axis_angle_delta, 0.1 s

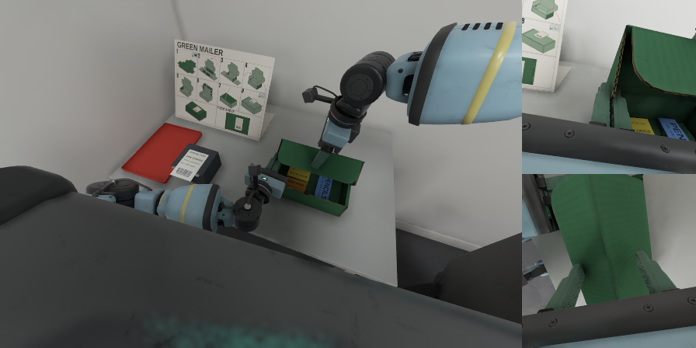R 515 -38 188, 5 14 -99, 99 -10 3, 72. L 525 73 118, 99 -15 -4, -15 -99 -4, 2. Base. Head 16 55. Camera 151 20 563, 55 16 -82, 28 -96 0

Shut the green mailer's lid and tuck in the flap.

right position: 0.1 0.0 -1.2; rotation: -0.12 -0.98 0.13 3.8; gripper: 6.0
left position: 0.0 0.0 0.1; rotation: 0.30 0.92 0.23 0.3; gripper: 0.0
base: 0.0 0.0 0.0
